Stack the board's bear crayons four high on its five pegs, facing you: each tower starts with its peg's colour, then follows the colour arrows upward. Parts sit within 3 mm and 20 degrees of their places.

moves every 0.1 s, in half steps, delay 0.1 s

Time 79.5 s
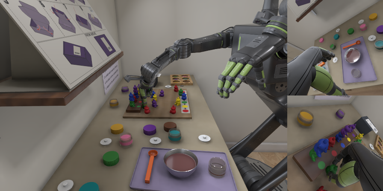C522 R492605485500600501477499597010t515528624i516564625m506543574r490540566l479539560e548543516 L562548370500600500599500517096t515512623i521394624m504394625r487393622l472396602e648537350

Rt500503499i500496499m500500499r500500499l500500499
Rt500506498i501494498m500500497r500500497l501500497
hold
R504496502t500507499i501494499m500500497r500500497
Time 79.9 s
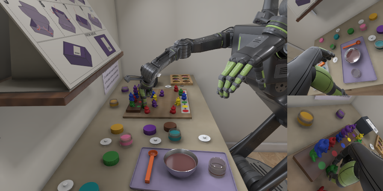C522 R492606485500600501477499597009t515529624i515563625m506543573r490540565l479539559e548543516 L562548370500600500599500517096t515512623i521394624m504394625r487393622l472396602e648537350

R504490502m500500497r500500497l500500497
R503480504t500506499m500500497
R500458509t500506499i500493498m500500497r500500497
R498436517498498499500m500500497l500501498
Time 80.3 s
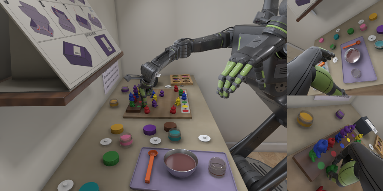C522 R492603485500600501477499597008t515530624i516563626m507544569r490540561l479539555e547540517 L562548370500600500599500517096t515512623i521394624m504394625r487393622l472396602e648537350

R491422547498490499500
R484418580500484500500m500500497r500501498l500501498
R479420607499478502500
R475428618500476500500
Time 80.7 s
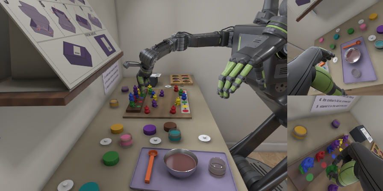C522 R489587497499600500469500595008t515530624i515562625m507544565r490540559l479540553e545531536 L562548370500600500599500517096t515512623i521394624m504394625r487393622l472396602e648537350

R474452620498474499500t500507498i501494498m500501499r499502499l500501499e512466613
R475484614498476499500e519484603
R481522594500480500500e516506579
R486550568500486500500e511522551
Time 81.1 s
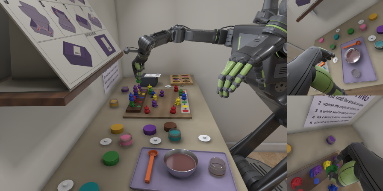C522 R484579519499600499453501589008t515530624i515563625m507544564r490542557l478541552e547526554 L562548370499600500599501517096t515512623i521394624m504394625r487393622l472396602e648537350

R493546535e506522526
R498528512e502514508
R502510501
R504502502501500503500
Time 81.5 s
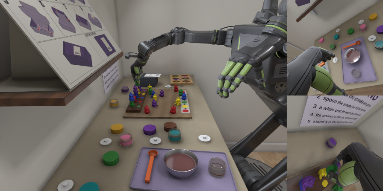C522 R481587528500600499448501585008t515530624i515563625m507545564r490542557l478541552e549530561 L562548370500600500599500517096t515512623i521394624m504394625r487393622l472396602e648537350

hold
R501498503500500500500
hold
hold
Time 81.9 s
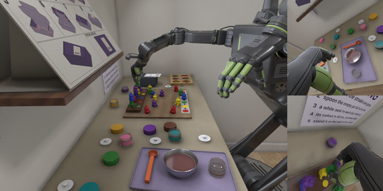C522 R482588528499600499448500585008t515530624i515563625m507545564r490542557l478541552e549530561 L562548370500600500599500517096t515512623i521394624m504394625r487393622l472396602e648537350

R502498501
R503500499504498502500
R501504498508498502500
R501508498
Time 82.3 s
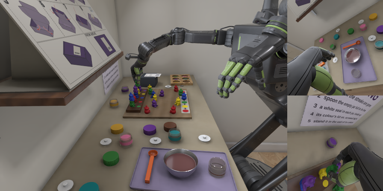C522 R482588528499600500447499585008t515530624i515563625m507545564r490542557l478541552e548530561 L562548370500600500599500517096t515512623i521394624m504394625r487393622l472396602e648537350

R500510500
R501510503
R503508504
R503506504
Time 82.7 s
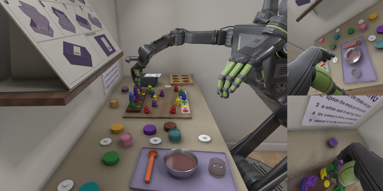C522 R481590527498600503447497585008t515530624i515563625m507545564r490542557l478541552e548531559 L562548370500600500599500517096t515512623i521394624m504394625r487393622l472396602e648537350

R501506503t501504499i501495499
R502504501t500501500i500498500
R502502501t500499500i500501500
R502496501t500497500i500503500
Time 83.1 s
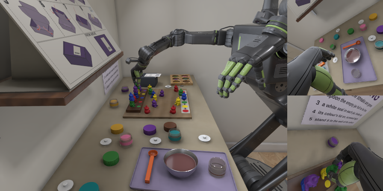C522 R481592527498600503447497585009t515530624i515563625m507545564r490542557l478541552e548532559 L562548370500600500599500517096t515512623i521394624m504394625r487393622l472396602e648537350

R501494503t500495500i500505500
Rt500492500i500508500m500501503r500499504l500499502
R503496504t500494500m500500506l501497503
Rl500499503
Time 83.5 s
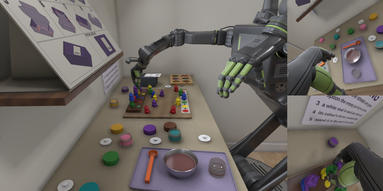C522 R481591527498600503447497585019t515523624i515570625m507545565r490541559l478541553e548532560 L562548370500600500599500517096t515512623i521394624m504394625r487393622l472396602e648537350

Rm499500505r500500502
R502496501m499499505r500500502l500500502
R502486501r500500502
R507476504m500500502r500500502
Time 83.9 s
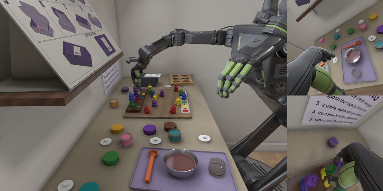C522 R481591527498600503447497585022t515521624i515573625m506544572r490541562l478540556e548532560 L562548370500600500599500517096t515512623i521394624m504394625r487393622l472396602e648537350

R529472509500502500500m500500501r500500502l501500502
R556476514500504500500r500500502e514482537
R586488521498506499500e523486555
R612504528498508499500r500499501l500500502e531496569
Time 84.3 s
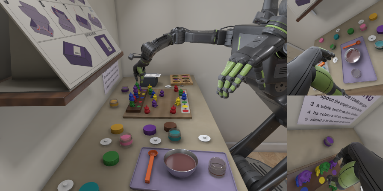C522 R487586528498600503448496585022t515521624i515573625m506544574r490541564l479539558e550529564 L562548370500600500599500517096t515512623i521394624m504394625r487393622l472396602e648537350

R622516531498510499500r500499501e534506568
R624522531498510499500e534494559
R626526531499510497500e533480549
R624526530499510497500e533480545
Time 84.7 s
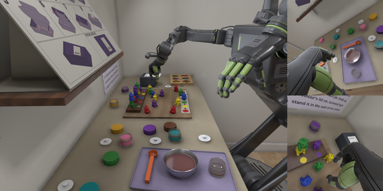C522 R511589534497600502453497588022t515521624i515573625m506543574r490540566l478539560e557528579 L562548370500600500599500517096t515512623i521394624m504394625r487393622l472396602e648537350

R621526529497510496500e530500541 Le498504499
R611522526497508496500e528512537
R578514519499506497500
R545510513
